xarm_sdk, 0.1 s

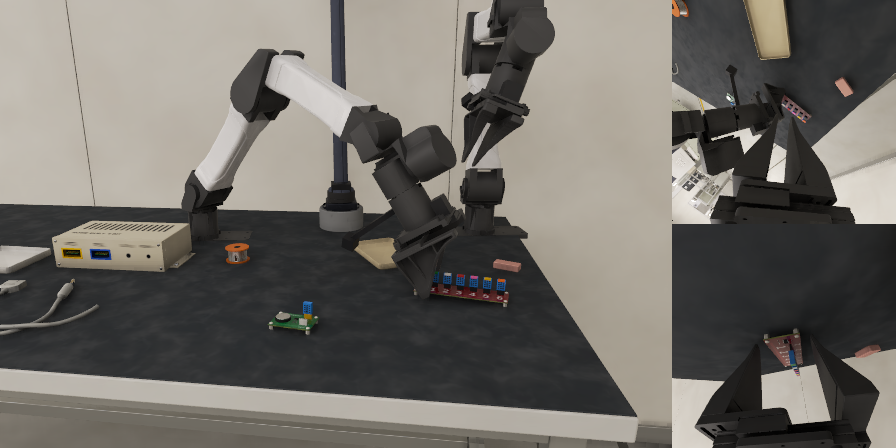R 388 120 14, 20 50 -85, -93 38 1, 66. L 276 210 195, 23 -37 -90, 7 93 -37, 16. Camera 1138 -41 325, -96 2 -27, 3 100 -1
right.set_servo_cartesian([387.9, 119.7, 14.2, 179.5, 32.3, -112.4])
right.set_gripper_position(748)
left.set_servo_cartesian([276.1, 209.9, 194.8, -157.6, 13.8, -178.5])
left.set_gripper_position(183)

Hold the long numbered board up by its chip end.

right.set_servo_cartesian([387.8, 119.7, 13.9, 179.5, 32.3, -112.4])
right.set_gripper_position(385)
left.set_servo_cartesian([276.2, 209.7, 194.8, -157.6, 13.9, -178.4])
